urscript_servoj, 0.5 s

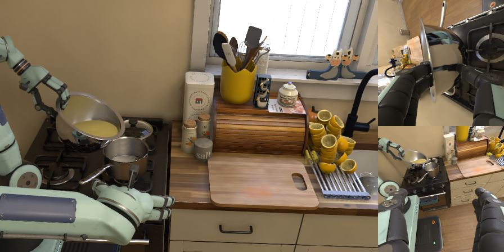R joints -20 0 -10 111 18 79 -13, 442 -36 382, 2 84 -53, 97 -16 -21, 152, tips 0 -92 177, 15 90 178, -15 90 178. L joints 49 -25 -46 114 0 93 -139, 122 575 281, 69 -10 -71, -71 5 -70, 31, tips 0 48 177, 15 -6 170, -15 -5 169. Torso joints 516. Camera 526 -840 1060, 4 86 -51, 100 -1 6
servoj([-0.3441, -0.0066, -0.1732, 1.9335, 0.3168, 1.3775, -0.2242]) # right
rq_move(0) # right
set_thumb([0.000, -0.092, 0.177]) # right
set_index([0.015, 0.090, 0.178]) # right
set_middle([-0.015, 0.090, 0.178]) # right
servoj([0.8563, -0.4446, -0.7999, 1.9858, -0.0073, 1.6213, -2.4209]) # left
rq_move(203) # left
set_thumb([0.000, 0.048, 0.177]) # left
set_index([0.015, -0.006, 0.170]) # left
set_middle([-0.015, -0.005, 0.169]) # left
set_torso([0.516])

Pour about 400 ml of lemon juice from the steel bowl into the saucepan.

servoj([-0.3428, -0.0063, -0.1744, 1.9329, 0.3165, 1.3802, -0.2266]) # right
servoj([0.8490, -0.4389, -0.8075, 1.9944, 0.0026, 1.6226, -2.4313]) # left
rq_move(229) # left
set_thumb([0.000, 0.028, 0.176]) # left
set_index([0.016, 0.004, 0.163]) # left
set_middle([-0.016, 0.006, 0.161]) # left
